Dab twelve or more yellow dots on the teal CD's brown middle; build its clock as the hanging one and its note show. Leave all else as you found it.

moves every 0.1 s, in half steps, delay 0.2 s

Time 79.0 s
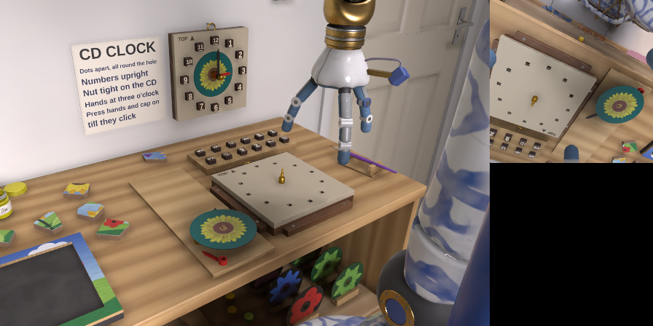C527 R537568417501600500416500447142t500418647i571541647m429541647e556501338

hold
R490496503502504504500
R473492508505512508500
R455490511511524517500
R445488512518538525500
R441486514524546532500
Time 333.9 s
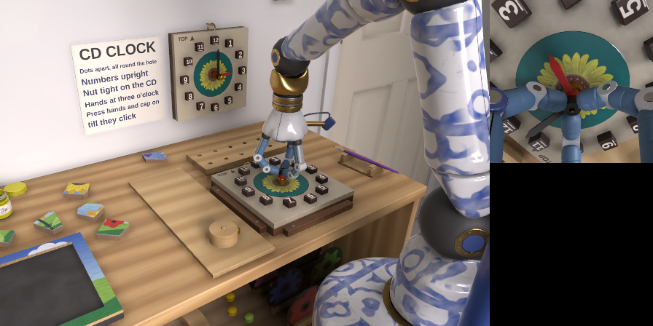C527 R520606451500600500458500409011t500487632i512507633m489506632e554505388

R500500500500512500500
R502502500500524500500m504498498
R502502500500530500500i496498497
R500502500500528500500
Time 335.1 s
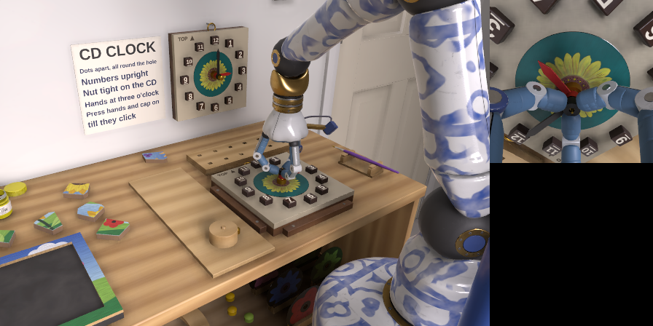C527 R520607451500600500439500421011t500487632i512507632m488506632e554505387

Rt500497500m498501500
Rt500498500i502501500m498501500
Rm498502500
Rt500499500
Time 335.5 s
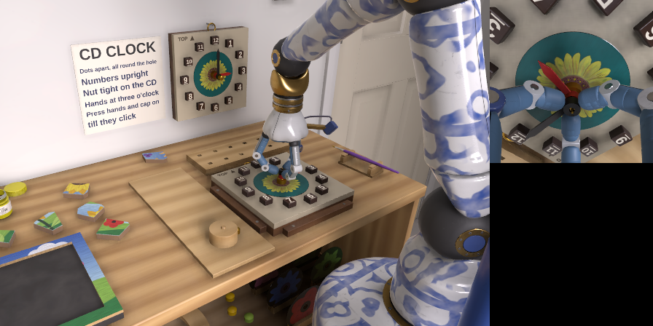C527 R520607451500600500439500421016t500484632i514508633m487507633e554505387

hold
R500498500
R500490500
R500480500
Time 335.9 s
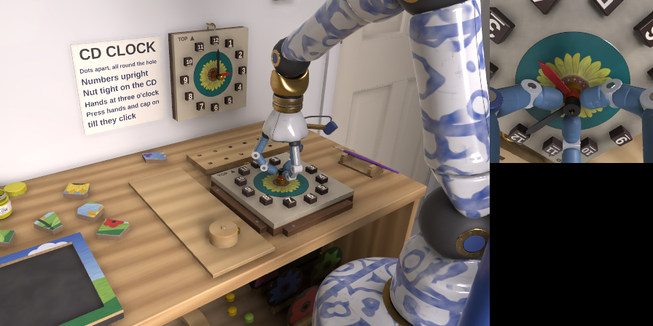C527 R520607451500600500439500421019t500483632i515509633m485509633e554505387

R500484500
hold
hold
Rt500503501i497499500m502498500
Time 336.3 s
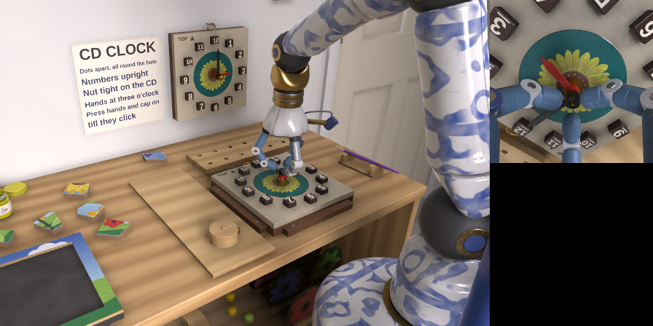C527 R521604451500600500439500421019t500482632i515509633m485509633e556504387

Rt500505501i496498500m504497500
Rt500501500i499500500m501500500
R500500498t500506496i491495494m509495494
Rt500502500i498499500m502499500
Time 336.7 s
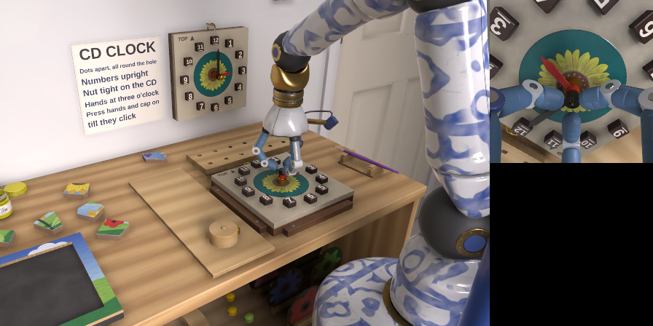C527 R520604451500600500439500421015t500485633i514508633m486508633e555504387

Rt500506497i492495495m508495495
Rt500510494i487492490m513492490
Rt500498501i502501502m498501502
Rt500496503
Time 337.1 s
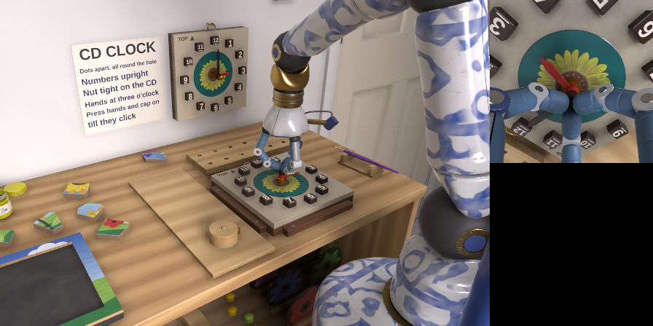C527 R520604451500600500439500421005t500489631i509505631m491505631e556504387

hold
R500502500
hold
R500504500
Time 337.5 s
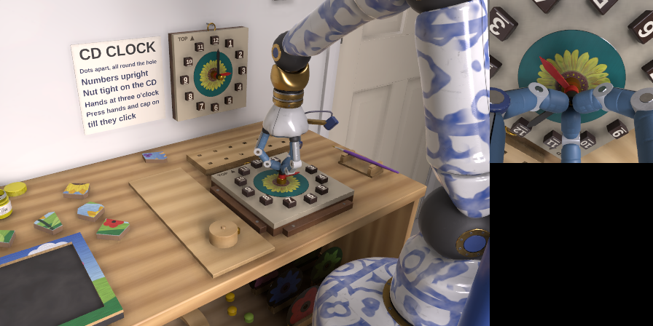C527 R520604451500600500439500421007t500488632i510505632m490505632e556504387

R500500500
Rt500499501i501501501m499501501
hold
hold
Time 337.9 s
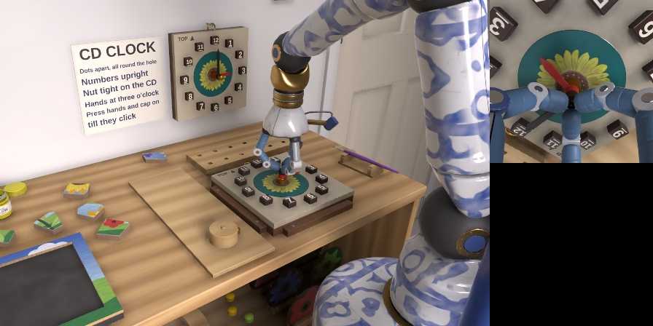C527 R520604451500600500439500421008t500488632i510506632m490506632e556504387

hold
hold
R500502500
hold
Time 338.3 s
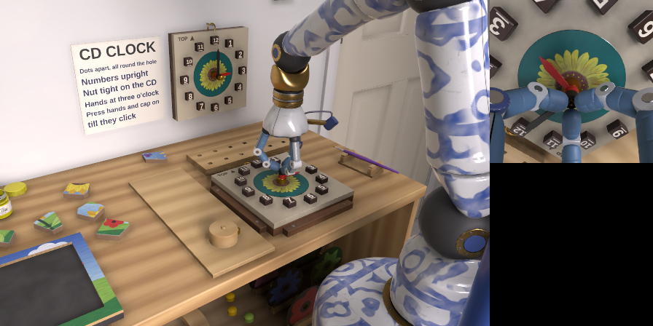C527 R520604451500600500439500421009t500488632i511506632m489506633e556504387

R500504500
R500506500500498500500
R500508500500496500500
R500510500498496500500
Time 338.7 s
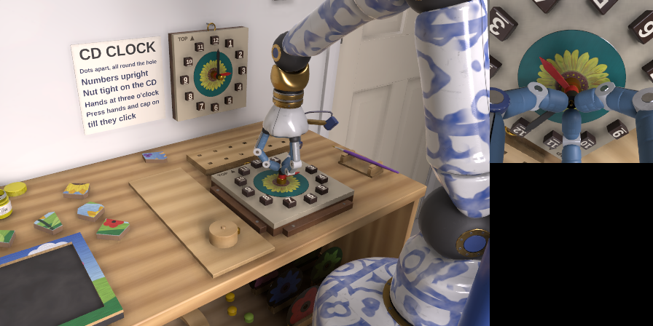C527 R520604451500600500439500421009t500488632i511506632m489507633e556504387

Rt500498502i501500502
hold
Rt500497503i503501503
Rt500497504i503501504
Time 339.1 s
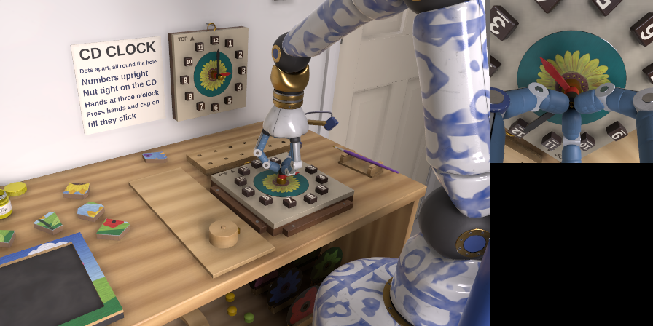C527 R521605451500600500441500419008t500489631i510506631m489507633e555504387

hold
hold
Rt500496504i504501504
Rt500496505
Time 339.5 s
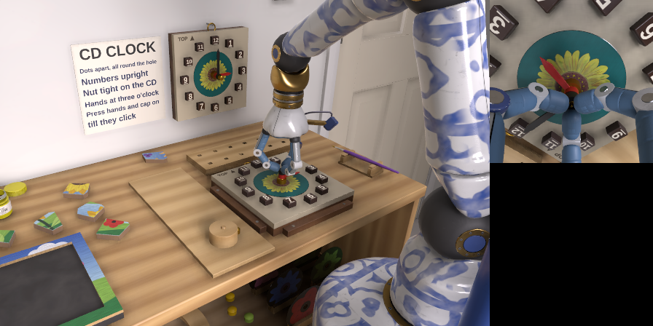C527 R520604451500600500441500419008t500489631i510506631m489507633e555504387

Ri504501505
Ri505502505
R500512500
R502518500t500495505
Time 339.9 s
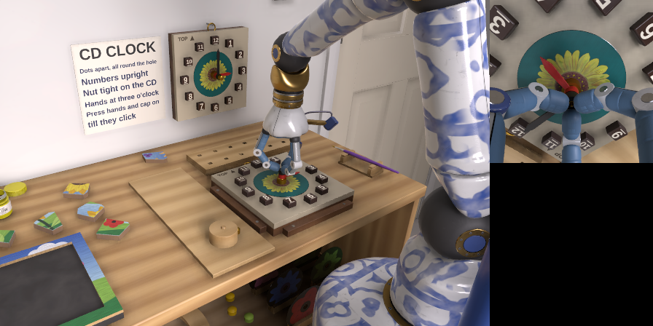C527 R520604451500600500441500419008t500489632i510506631m489507633e555504387

R500522500
R500526500i506502506
R500528498t500494506
R500530498
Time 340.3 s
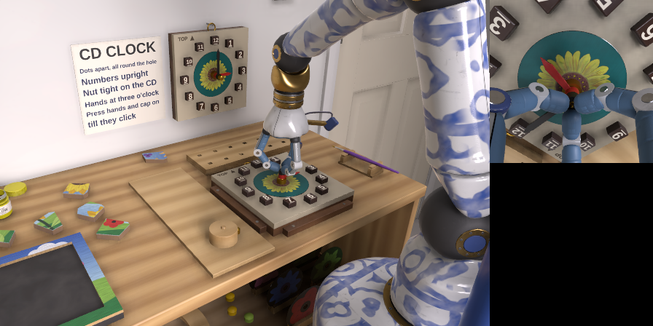C527 R521605451500600500441500419008t500489631i510506631m489507633e555504387

R500534498t500495504i504501504m501499499
R500538498t500500501i498498500m505497497
R498500500
hold
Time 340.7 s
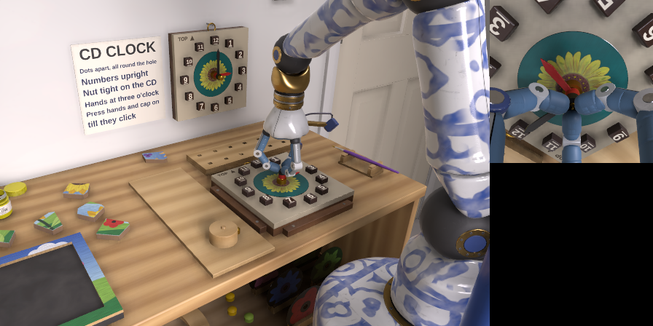C527 R521605451500600500441500419008t500489630i510507629m489507632e554505387

hold
Rt500501500i498498499m504497498
Rt500502500i497498499m505497497
Rt500502499i496498498m506497496
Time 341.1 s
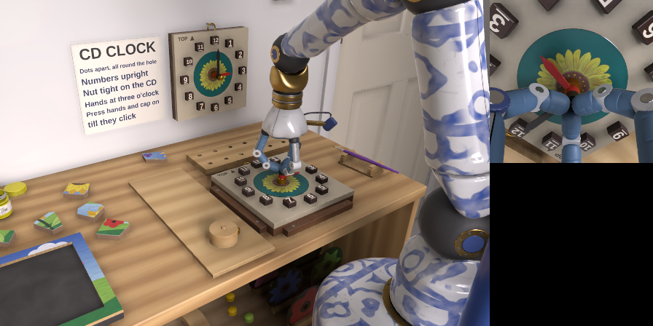C527 R520605451500600500441500419005t500489630i508505630m490505631e555505387

R500500500t500502499i496498498m507496496
Rt500502499
Rt500502499i495497497m508496495
Ri494497496m508496494
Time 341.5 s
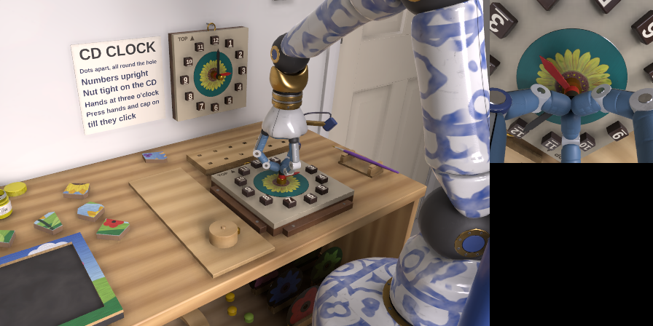C527 R520605451500600500441500419003t500491630i507504630m490505631e555505387

R500500500t500503499m509496494
Rt500504498i493496495m510496493
hold
Rt500505497i492495494m511495492
